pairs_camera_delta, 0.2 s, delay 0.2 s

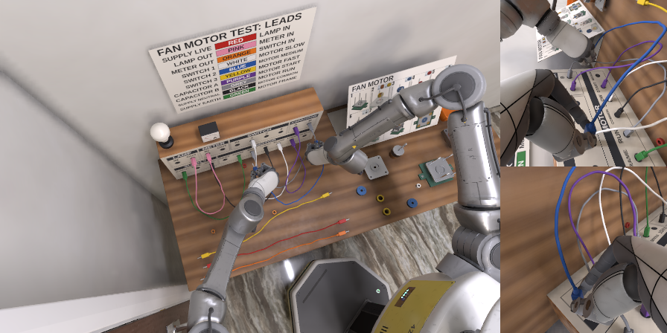R 254 -82 1176, 10 -57 82, -82 42 39, 0, tips 17 39 135, 17 61 137, 7 48 67, -11 46 60. L 25 17 1035, -33 -40 86, -89 43 -15, 0, tips 16 -38 134, 18 -60 136, 7 -49 67, -11 -47 60. Base. Camera 1187, -1 -33 -94

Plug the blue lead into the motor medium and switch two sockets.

R: position x=-24 y=+0 z=+41 rotation rx=-0.1 ry=-0.4 rz=+0.0 thumb thumb_x=+4 thumb_y=+31 thumb_z=-14 index index_x=+7 index_y=-34 index_z=-17 middle middle_x=+0 middle_y=+0 middle_z=+0 ring ring_x=+0 ring_y=+0 ring_z=+0 | L: position x=+25 y=-19 z=+15 rotation rx=+0.3 ry=+3.1 rz=+7.6 grip=-1 thumb thumb_x=+5 thumb_y=-28 thumb_z=-12 index index_x=+5 index_y=+29 index_z=-14 middle middle_x=+0 middle_y=+1 middle_z=+0 ring ring_x=+0 ring_y=+1 ring_z=+0 | base forward=+0 left=+0 turn_left=+0.0
